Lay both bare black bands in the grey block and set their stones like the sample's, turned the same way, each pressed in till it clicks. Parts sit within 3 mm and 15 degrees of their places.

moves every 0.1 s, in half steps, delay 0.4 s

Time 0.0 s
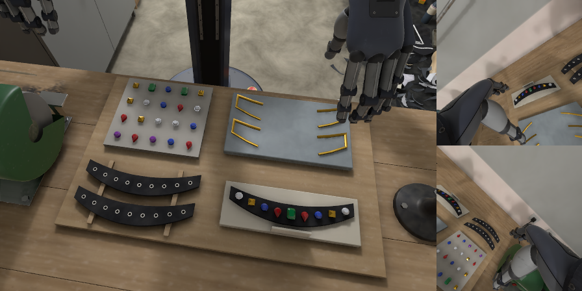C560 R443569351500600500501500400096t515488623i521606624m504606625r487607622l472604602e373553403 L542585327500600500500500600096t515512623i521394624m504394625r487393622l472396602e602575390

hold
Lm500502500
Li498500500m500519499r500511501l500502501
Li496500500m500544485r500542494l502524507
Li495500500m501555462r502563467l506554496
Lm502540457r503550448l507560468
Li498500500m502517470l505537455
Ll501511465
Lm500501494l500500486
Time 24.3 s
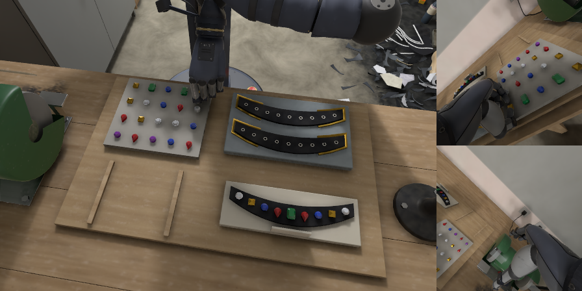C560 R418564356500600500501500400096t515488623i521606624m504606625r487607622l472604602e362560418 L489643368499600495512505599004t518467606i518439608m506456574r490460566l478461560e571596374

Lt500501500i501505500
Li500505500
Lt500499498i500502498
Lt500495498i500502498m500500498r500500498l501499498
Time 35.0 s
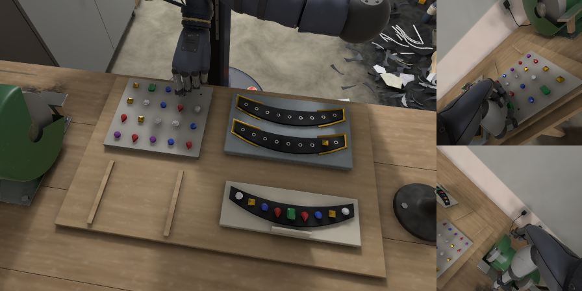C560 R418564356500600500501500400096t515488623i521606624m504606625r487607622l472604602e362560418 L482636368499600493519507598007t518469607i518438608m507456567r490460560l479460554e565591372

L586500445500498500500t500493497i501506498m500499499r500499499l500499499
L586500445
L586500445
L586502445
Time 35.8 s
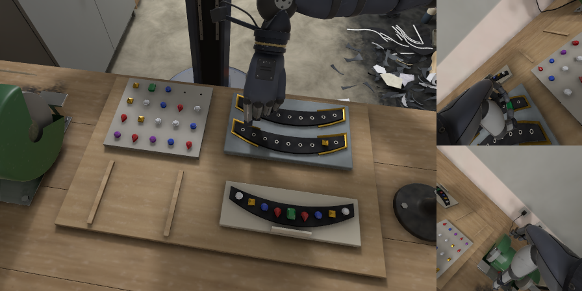C560 R418564356500600500501500400096t515488623i521606624m504606625r487607622l472604602e362560417 L521633343499600494518506598007t517469607i518438608m507455563r490458556l478458551e606587394

L518512488
L507508495
hold
hold
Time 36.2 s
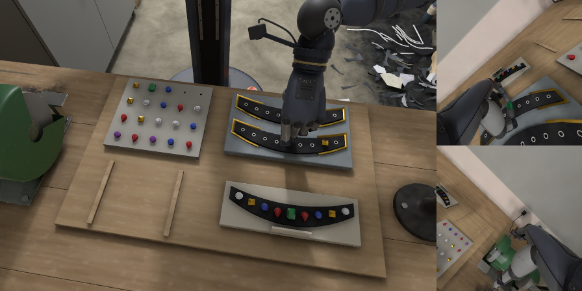C560 R418564356500600500501500400096t515488623i521606624m504606625r487607622l472604602e362560418 L535635334499600495517506598007t517469607i518437608m507455563r490458556l478458551e611586401

hold
hold
hold
hold
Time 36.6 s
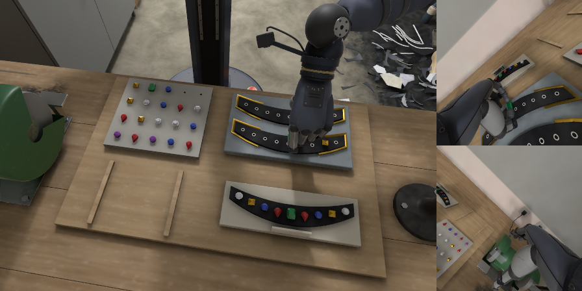C560 R418564356500600500501500400096t515488623i521606624m504606625r487607622l472604602e362560418 L537636333499600494517506598007t517469607i518437608m507455563r490458556l478458551e612587401

L498510500500500498500
L498518500
L500518500
L500514500
L500512502
L500510500
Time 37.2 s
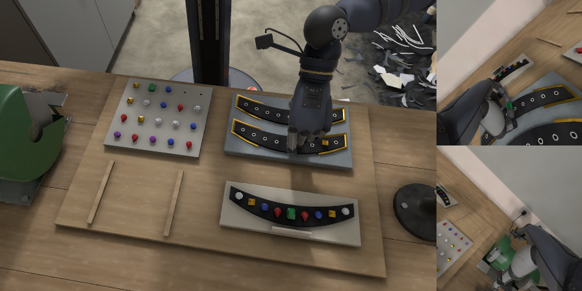C560 R418564356500600500501500400096t515488623i521606624m504606625r487607622l472604602e362560418 L537638333499600495517505598007t517469607i518437608m507455563r490458556l478458551e611587401

L500506500
hold
hold
L500510500t501490495i501509495l501501500
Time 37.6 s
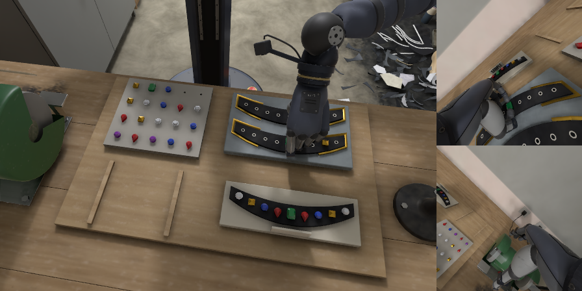C560 R418564356500600500501500400096t515488623i521606624m504606625r487607622l472604602e362560418 L537641333499600494517506598007t517469606i518437608m507455563r490458556l478458551e611589401

L500518500t502486493i502513493
L500524500r499499500
L502528500
hold
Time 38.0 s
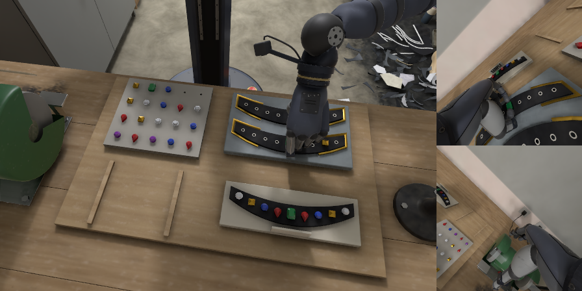C560 R418564356500600500501500400096t515488623i521606624m504606625r487607622l472604602e362560418 L536641333499600494517506598007t517469606i518437608m507455563r490458556l478458551e611589401

L500526500
hold
hold
L500514500
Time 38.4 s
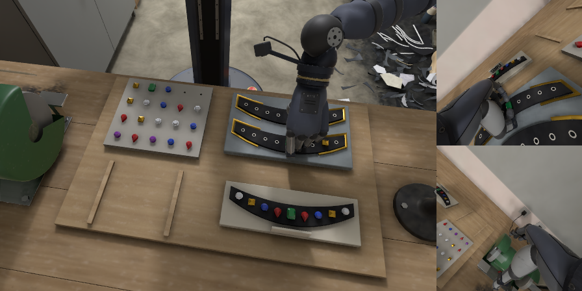C560 R418563356500600500501500400096t515488623i521606624m504606625r487607622l472604602e362560418 L537642333499600493517507598008t517469605i518437607m507455563r490457556l478459551e611589401

L500504498t501490497i502511496
L500502500t500497499i500504499
L500502500t500501499i500499499
Lt500503500i500497499
hold
Lt500502500i500498501m500500501r500500501l500500501
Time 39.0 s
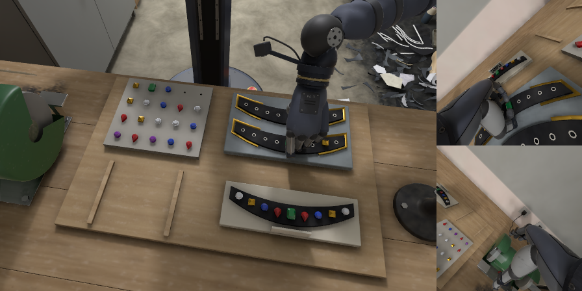C560 R418564356500600500501500400096t515488623i521606624m504606625r487607622l472604602e362560418 L537642333499600494517506598008t517469606i518437607m507455563r490457556l478459551e611589401

L500498500t500501500i500499501m500501505r500501502l500501501
L500488500m500502507r500502506l501502505
L496476501t500501501m500501507r500501504l500501503
L480466511i500499500m500500506l500501502
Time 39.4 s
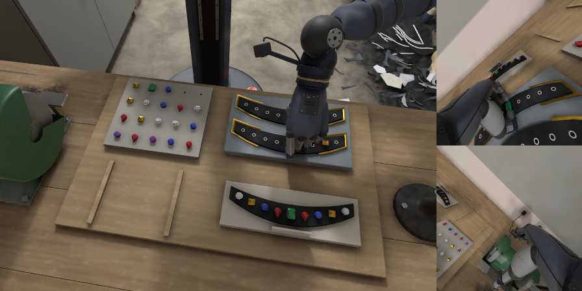C560 R418564356500600500500500400096t515488623i521606624m504606625r487607622l472604602e362560418 L536642333499600495517505598012t517472606i518434607m507455563r490457556l478459551e611589401

L458462525502500500500t500496500i500504500r500501505l500501504e483480477
L432470537t500495500e467482461
L413486549t500499500i499500500
L404496554t500497499i500503499r501500500
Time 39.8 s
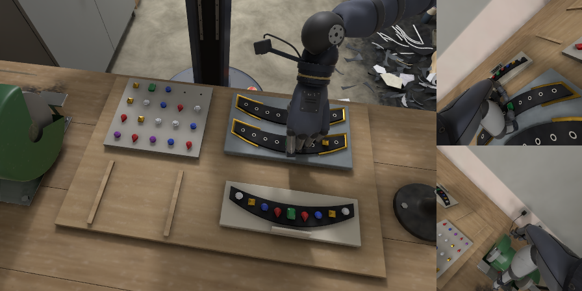C560 R418564356500600500501500400096t515488623i521606624m504606625r487607622l472604602e362560418 L536638333499600494517506598012t517473606i518434607m507457571r490459561l478460555e611588400

L404500556t500499500i500502500r501500500
L404502556t500499499i500503499
L404500556t501494497i501507497m500500498r499500498l501499498e407504443
L404500556500498500500t500499500i500502500m499500500r499500500l501500500e400498446
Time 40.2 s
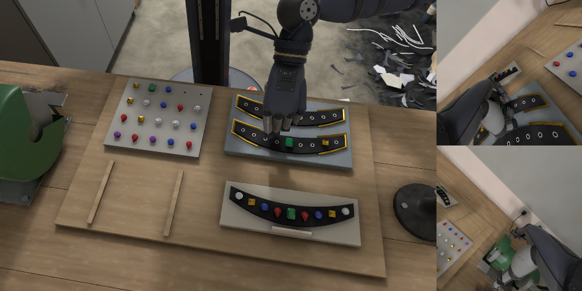C560 R418564356500600500501500400096t515488623i521606624m504606625r487607622l472604602e362560418 L520633342499600495517505598008t517470606i518436608m507457574r490460566l478461559e601586390

L404500554t501496499i501504499m500500499r500500498l500500499e391502453
L404500554502500498500t500503502i499496502m500500502r500500501l500500502e388506461
L408502554r500500501e389506471
L419506547e404508481
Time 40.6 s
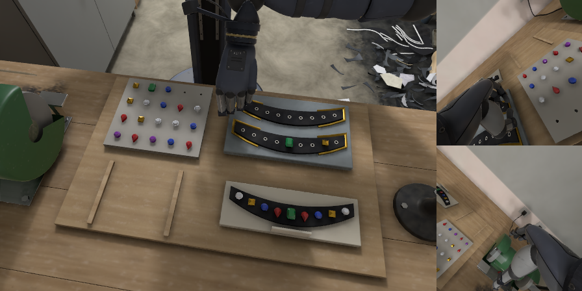C560 R418563356500600500501500400096t515488623i521606624m504606625r487607622l472604602e362559418 L498633355499600495516505599001t518465604i519442606m507457573r490460565l479461558e581587377

L434510537
L461514523
L483516510
L494512503
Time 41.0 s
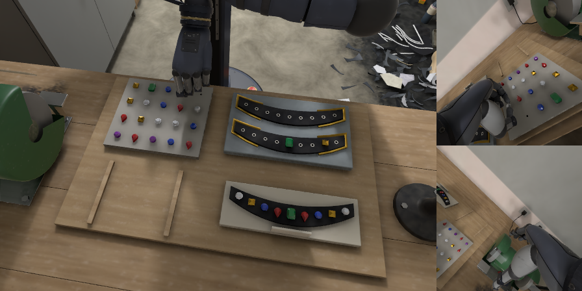C560 R418564356500600500501500400096t515488623i521606624m504606625r487607622l472604602e362560418 L479633365500600496516504599003t518466606i518440607m507457574r490460565l479461559e562588371

L498504502
hold
hold
hold
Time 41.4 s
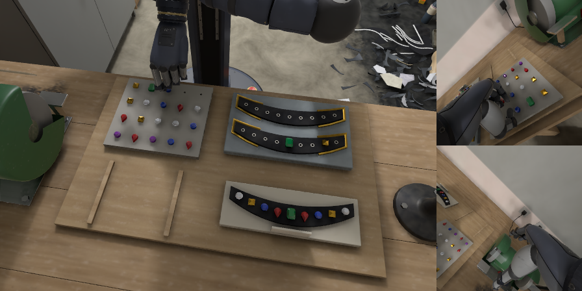C560 R418564356500600500501500400096t515488623i521606624m504606625r487607622l472604602e362560418 L469637371500600496516504599005t518468606i518438608m507457574r490460566l479461560e549591370

hold
L502514500500500502500
L504526501
L502528500
L500522500
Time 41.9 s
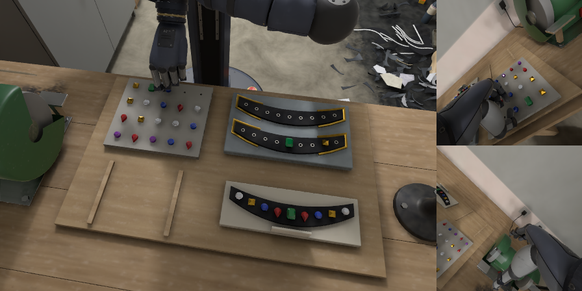C560 R418564356500600500501500400096t515488623i521606624m504606625r487607622l472604602e362560418 L469637371500600496516504599005t518468606i518438608m507457574r490460566l479461560e549591370

L500516502
L500510500
hold
hold
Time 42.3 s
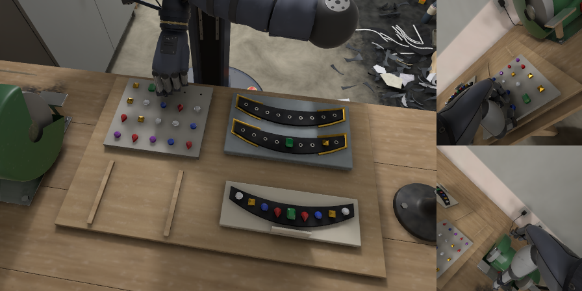C560 R418564356500600500501500400096t515488623i521606624m504606625r487607622l472604602e362560418 L469642371499600496516504599005t518468606i518438608m507457574r490460566l479461560e550595370

Lt500496500i501504500
Lt500495500i501505500
hold
Lt500501499i500501499
Lt500498498i500503498m500500498r500500499l500500499
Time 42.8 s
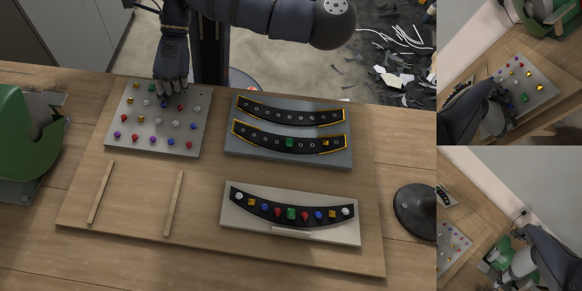C560 R418564356500600500501500400096t515488623i521606624m504606625r487607622l472604602e362560418 L469644371499600496516504599005t518467606i518438608m507457574r490460566l479461560e550595370

Lm500500497r500500497l501500497
Lt500497499i500503499m500500497
L502490500t501496498i501504498m500500497r500500497l501500497
L504478499t501495498i501505498m500500497r500500497l500500498
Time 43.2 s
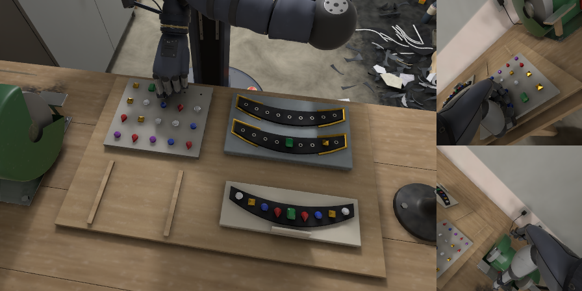C560 R418564356500600500501500400096t515488623i521606624m504606625r487607622l472604602e362560418 L469643371499600496516504599002t518466606i518441608m507457574r490460566l479461560e550595370

L517462492m500500497l500500498e519472496
L537452483t500497499i500503499m500500497r500500497l500499498
L565464468t500498499m500500497r500499498
L589482458m500499498l500499499
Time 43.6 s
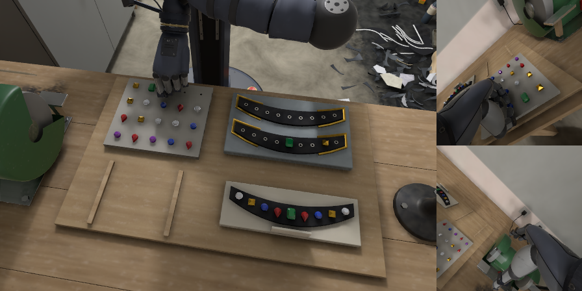C560 R418564356500600500501500400096t515488623i521606624m504606625r487607622l472604602e362560418 L470641371499600496516504599001t518466606i518441608m507457570r490460562l479461556e551594370

L600492451m500499500r500498500e621486529
L600498451t500497499e620486539
L599500453500502500500m500500501e614490550
L599500453
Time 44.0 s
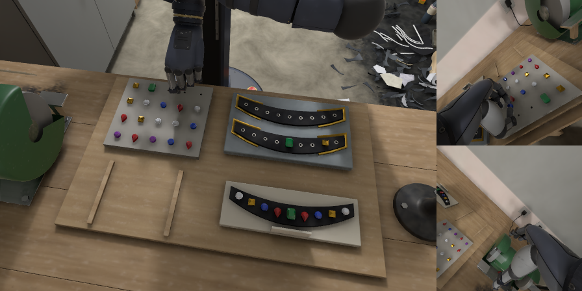C560 R418564356500600500501500400096t515488623i521606624m504606625r487607622l472604602e362560418 L483634364499600496516504599002t518466606i518442608m507456566r490460559l479460554e567589372

L600500451
L600500451t500496498m500500499
L600500451i501504498r500500499l500500499
L598502451t500495498m500500498r499499498l500499498e566490565
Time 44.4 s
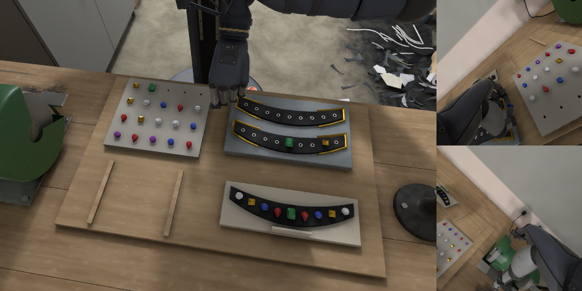C560 R418564356500600500501500400096t515488623i521606624m504606625r487607622l472604602e362560417 L503633355499600496517504599002t518466606i518442608m507456567r490458559l478459554e586587379

L597502453502500500500i501505497m500499498e556484562
L597500453t501494497m500499498r500499498
L584504459m500499498l500500499
L569508467i501506497
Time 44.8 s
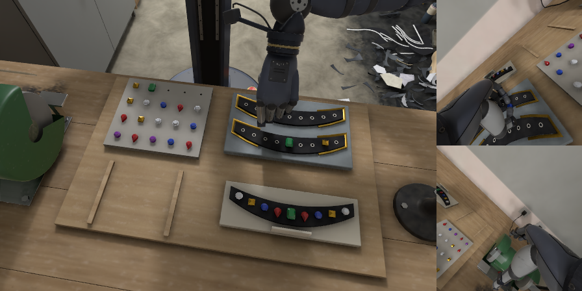C560 R418564356500600500501500400096t515488623i521606624m504606625r487607622l472604602e362560418 L528634342499600496517504598002t518466606i518442608m507456566r490458558l478459553e609586397

L543512478r500500499
L522514489
Li501505497
L502502500t500496498i501503498
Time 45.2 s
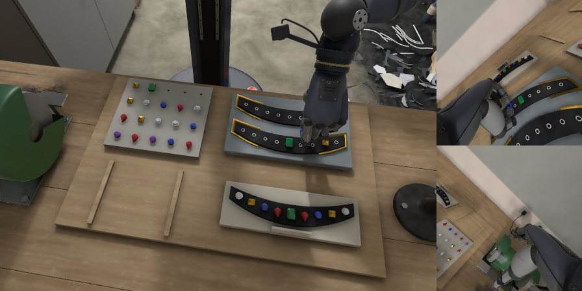C560 R418564356500600500501500400096t515488623i521606624m504606625r487607622l472604602e362560418 L547635333499600497517503599002t518466606i518442608m507455563r490457557l478459551e616585408

L500500500t500497499i501503499m500501502r500500501l501500501
Lm500501503r500501502l501501502
Li500503499r500501503
Lm500501502l500501502
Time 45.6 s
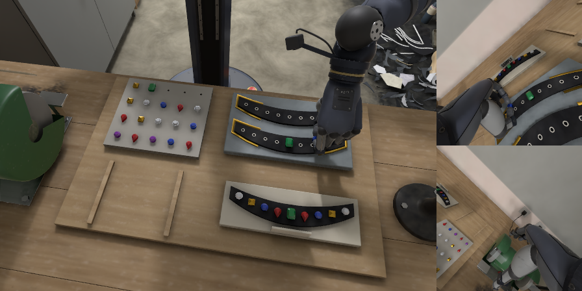C560 R418564356500600500501500400096t515488623i521606624m504606625r487607622l472604602e362560418 L549636332499600497517503599002t518466606i518442608m507455563r490457556l478459551e617585409

L500500500500502500500
hold
hold
L500510500
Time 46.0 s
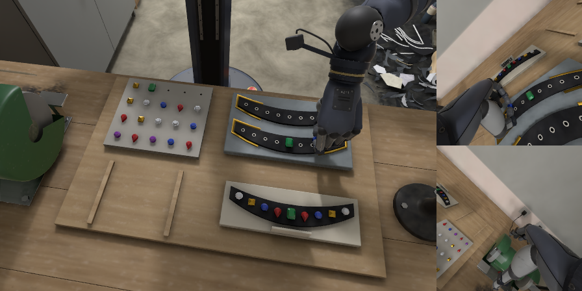C560 R418564356500600500501500400096t515488623i521606624m504606625r487607622l472604602e362560418 L549637332499600497517503599002t518466607i518442608m507456566r490458559l478460553e617585409

L500518502500500498500
L500518502
L500512500
L500510500
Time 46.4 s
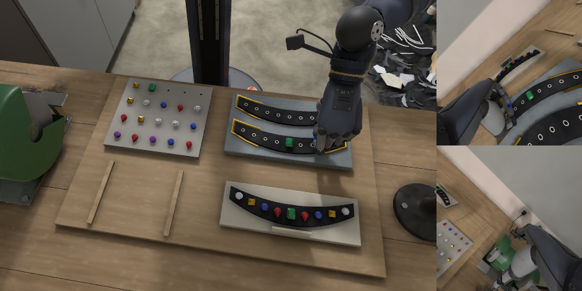C560 R418564356500600500501500400096t515488623i521606624m504606625r487607622l472604602e362560418 L549637332499600497518503598001t518466607i518442608m507456567r490458559l478460554e617586409

L500508500
L500504500
Lt500497498
Lt500496498i501504498
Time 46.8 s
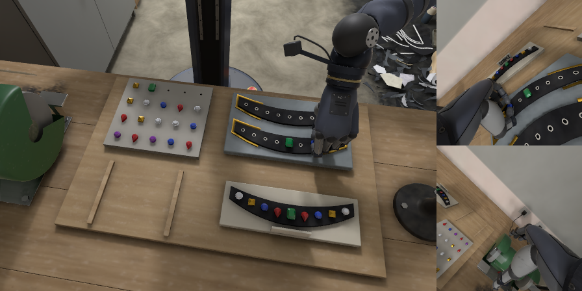C560 R418564356500600500501500400096t515488623i521606624m504606625r487607622l472604602e362560418 L550641332500600497518503598001t518466607i518442608m507456567r490458559l478460554e617587409

Lm500499499r500500499l501499499
L500504500t500494497i501506497
L500510500t501490495i502509495m500499498r500500498
L500518500t501487493i502512493r500499498l500499499
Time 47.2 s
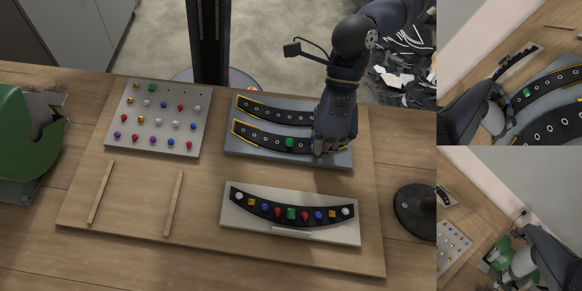C560 R418564356500600500501500400096t515488623i521606624m504606625r487607622l472604602e362560418 L549641332500600497518503598001t518466606i518442608m507456567r490458559l478460554e617587409

L500524500m500500498l500499498
L502528500t502487494
L502526500r499499499
Lm500500499
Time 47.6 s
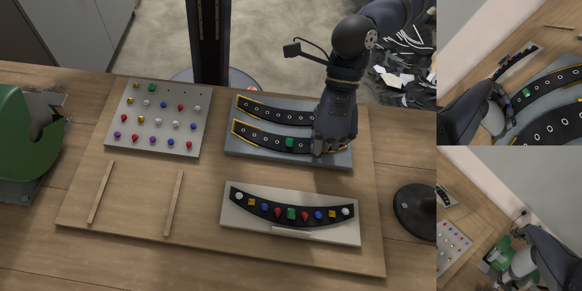C560 R418564356500600500501500400096t515488623i521606624m504606625r487607622l472604602e362560418 L549641332499600496518504598002t517466606i519442608m507455565r490458558l479459553e617587409

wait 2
L502514500
L502504500t501490496i502510496
L500502500t500497499i500503499
L500502500t500501500i500499500
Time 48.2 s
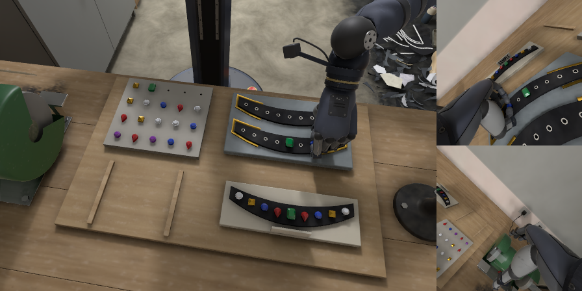C560 R418563356500600500501500400096t515488623i521606624m504606625r487607622l472604602e362560418 L549642332499600495518505598002t517466605i518441607m507455563r490457556l478458551e617588409

Lt500502500i500497500
Lt500503501
Lt500502500
Li499498500m500501504r500502503l500502502
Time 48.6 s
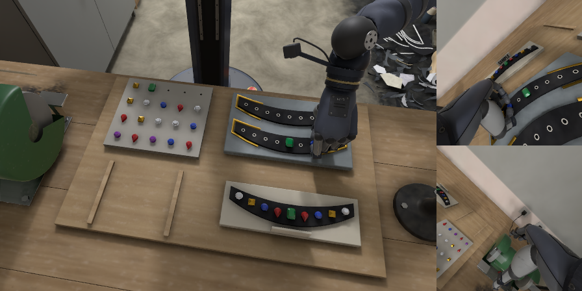C560 R418564356500600500501500400096t515488623i521606624m504606625r487607622l472604602e362560418 L549641332500600497518503598002t517466606i518441607m507455563r490457556l478458551e617588409

Lm500502507r500501504l501502503
L500498500t500501501m500501508r500502506l501502506
L500490500i500499500m499500506r500500504
L498478502m499499504r500500503
